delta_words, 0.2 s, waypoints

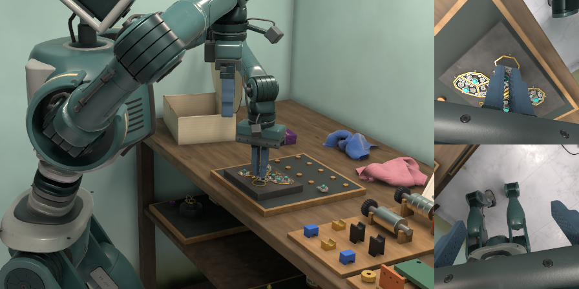R 26 396 1311, 0 100 0, -4 0 -100, 110. L 113 673 1640, 0 100 0, -90 0 43, 8. Base. Camera 1567, 0 35 94, 100 -1 0

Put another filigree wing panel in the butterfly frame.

R right 0 L left 3 down 11 near 2 ccw 2 close 2 B500500499
